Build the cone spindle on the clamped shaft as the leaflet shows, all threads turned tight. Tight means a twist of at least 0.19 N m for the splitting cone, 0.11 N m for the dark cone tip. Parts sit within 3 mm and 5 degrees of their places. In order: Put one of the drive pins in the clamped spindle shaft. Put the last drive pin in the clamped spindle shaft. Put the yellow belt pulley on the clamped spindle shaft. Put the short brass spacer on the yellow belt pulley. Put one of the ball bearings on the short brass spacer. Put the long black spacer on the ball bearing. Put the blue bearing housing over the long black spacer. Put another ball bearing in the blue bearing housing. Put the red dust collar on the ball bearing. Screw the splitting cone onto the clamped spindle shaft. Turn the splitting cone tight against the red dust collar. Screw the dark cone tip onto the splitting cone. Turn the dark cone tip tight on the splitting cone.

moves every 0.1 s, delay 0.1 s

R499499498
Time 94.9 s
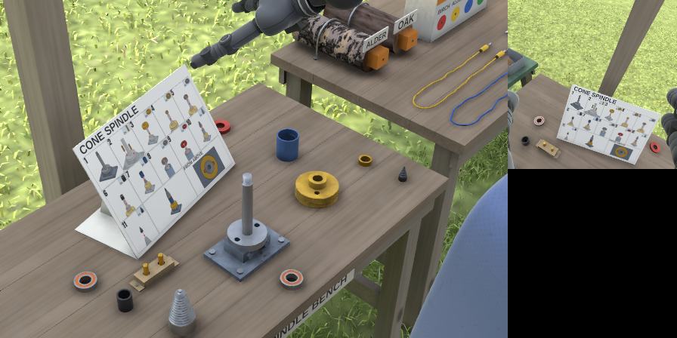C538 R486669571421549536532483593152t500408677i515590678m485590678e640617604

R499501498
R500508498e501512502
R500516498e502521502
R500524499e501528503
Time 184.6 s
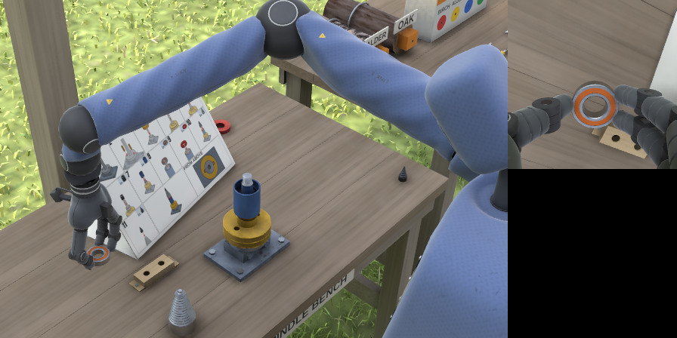C538 R419797558499600500539500592041t500469676i515532678m485533678e520676589

R541465511
R542466512500502499500
R543468513e536477524
R543469513500502499500e537469517
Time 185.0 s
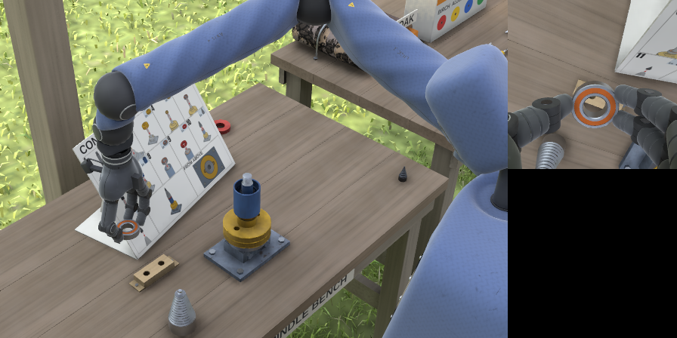C538 R436782563499600501541500591041t500469676i515532678m485533678e535665601

R544470513e537464512
R545471512500502499500e539469514
R546472513e541478518
R546475514499502499500e542485519
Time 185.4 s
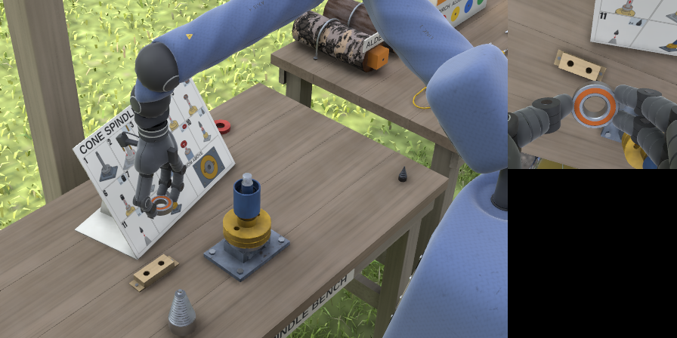C538 R457769570498600501544500590041t500469676i515532678m485533678e557649611

R546476514
R546476514500502499500
R548478514500502498500
R548481513500502498500
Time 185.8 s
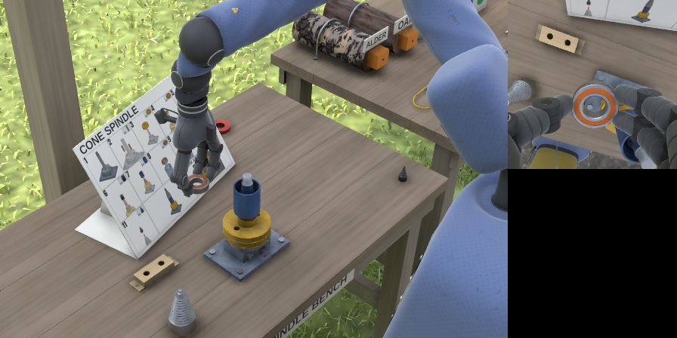C538 R474760576498600501546500589041t500469676i515532678m485533678e572644617

R546487513500502499500
R542493512e541490509
R529502508500501499500e526485499
R516506503e512491498
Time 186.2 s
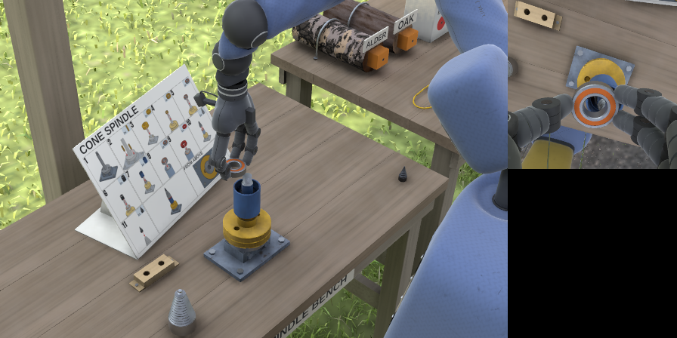C538 R493755582499600500548500588041t500469676i515532678m485533678e591641623

R505506501e503500501
R501502500
hold
hold
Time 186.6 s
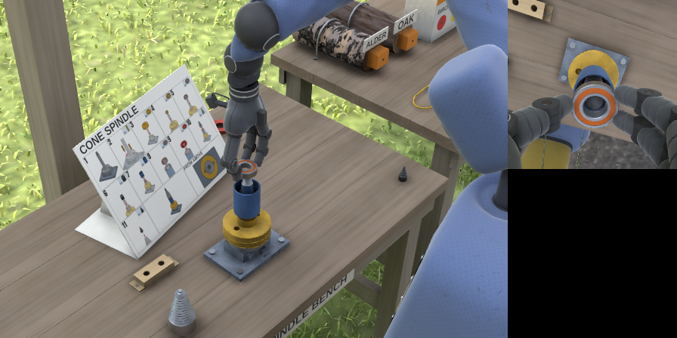C538 R497758583500600500548500587041t500469676i515532678m485533678e594638622

hold
hold
R502502497500500499500
R503507497500500498500
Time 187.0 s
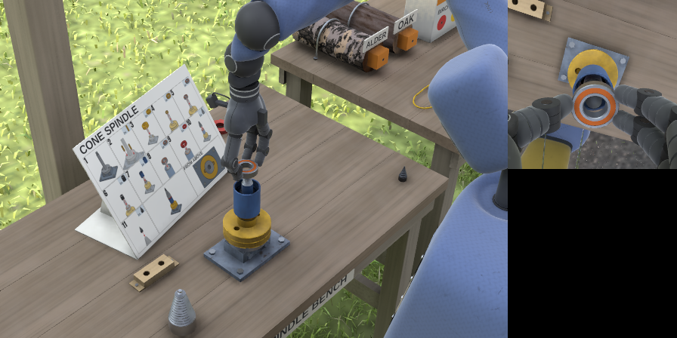C538 R497758583500600501548500587041t500469676i515532678m485533678e594638622

R502512497
R501515498
R501513498
R500509499
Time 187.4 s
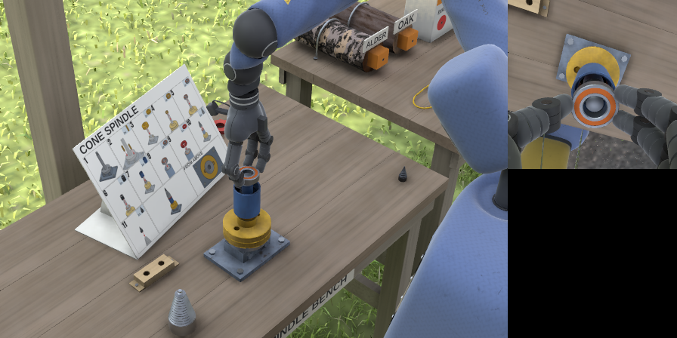C538 R498764582502600500548499588041t500469676i515532678m485533678e592641623

R500507499
R500507498
R501507498
R500506499
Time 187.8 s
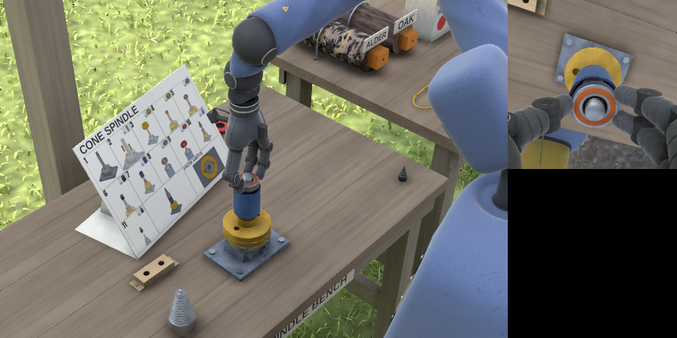C538 R498767582501600500548499588041t500469676i515532678m485533678e591643624

hold
hold
Rt500521493i500482495m500481495
R501499498t500507498i500494499m500494499
